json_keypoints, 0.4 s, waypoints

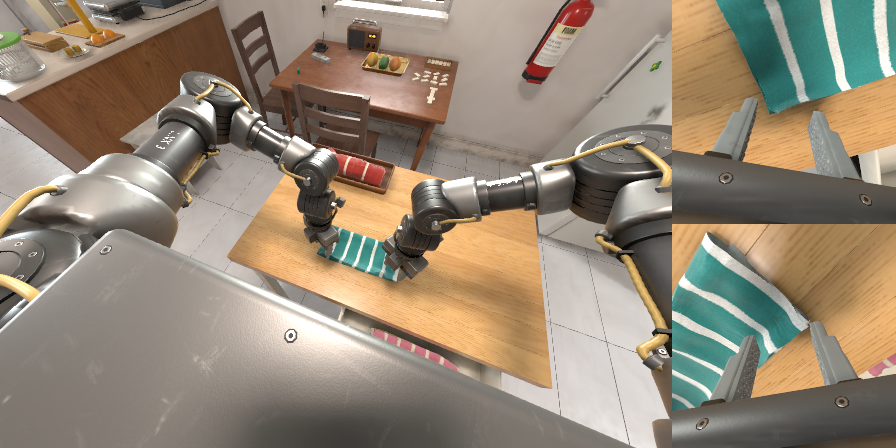R 403 -44 896, -2 3 -100, -54 -84 -1, 48. L 395 181 897, -3 -4 -100, -53 -85 5, 48. Base. Camera 115 26 1520, 50 20 -84, 37 -93 0
{"right": {"points": [405.3, -47.4, 1016.2, 421.6, -15.5, 896.7, 384.8, -73.1, 895.9]}, "left": {"points": [399.1, 185.5, 1016.7, 377.0, 151.8, 898.6, 413.4, 209.6, 895.1]}, "base": [0.0, 0.0, 0.000]}

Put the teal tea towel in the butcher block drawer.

{"right": {"points": [426.5, -46.4, 1012.4, 434.9, -9.7, 893.5, 417.1, -75.7, 891.5]}, "left": {"points": [420.3, 184.0, 1013.2, 409.1, 145.5, 895.0, 426.6, 211.5, 891.7]}, "base": [-0.2, 0.0, 0.000]}
